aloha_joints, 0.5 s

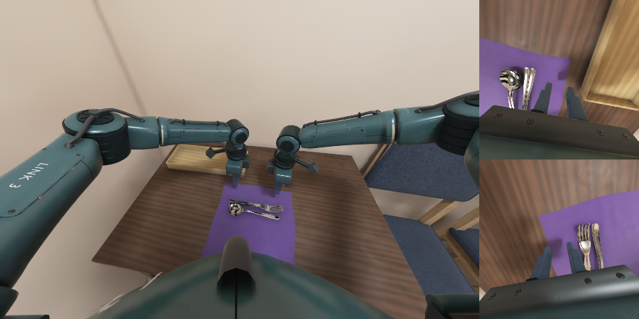R joints 98 31 -119 98 94 -64 -14, 459 -141 862, 0 0 -100, -98 20 0, 30. L joints 88 8 -108 72 94 -73 -38, 503 4 856, -1 0 -100, 98 -19 -1, 29. Torso joints 395. Base. Camera 112 -1 1327, 73 -1 -69, -1 -100 0
[1.535, 0.135, -1.876, 1.249, 1.646, -1.271, -0.658, 0.26, 1.713, 0.550, -2.084, 1.712, 1.640, -1.118, -0.253, 0.28, 0.395, 0.000, 0.000, 0.000]

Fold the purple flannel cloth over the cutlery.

[1.537, 0.138, -1.876, 1.253, 1.646, -1.271, -0.657, 0.26, 1.701, 0.574, -2.082, 1.661, 1.648, -1.122, -0.326, 0.28, 0.395, 0.000, 0.000, 0.000]
